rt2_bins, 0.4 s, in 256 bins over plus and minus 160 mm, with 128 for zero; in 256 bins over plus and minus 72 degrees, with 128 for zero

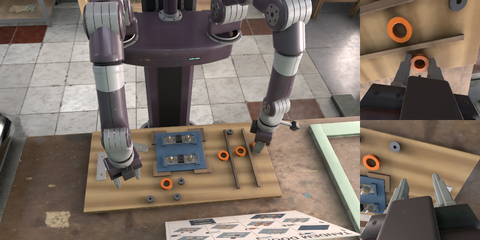R 524 -176 87, 0 1 -100, 39 -92 0, 52. L 401 286 34, 0 0 -100, -92 38 0, 36. Base. Camera 938 -75 899, -61 8 -79, 10 100 3

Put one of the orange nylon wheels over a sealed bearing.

0 128 128 128 128 128 128 115 127 123 154 128 129 128 253 128 128 128
